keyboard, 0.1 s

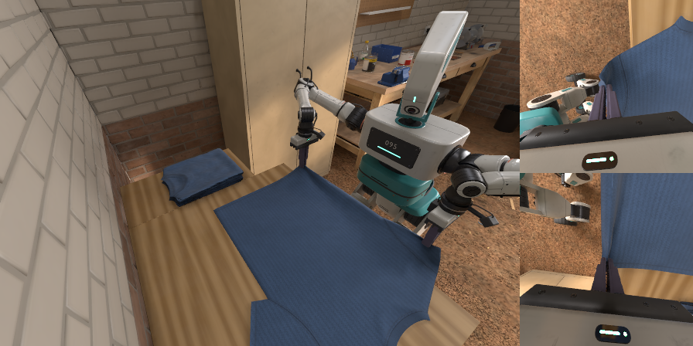R 175 686 903, 0 100 0, -85 0 -53, 3. L 525 686 454, 0 100 0, -85 0 -53, 4. Base. Camera 743, -3 63 78, 100 5 0

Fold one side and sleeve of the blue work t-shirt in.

R> a2 r1 s1 x3 L> a2 r4 s1 x1
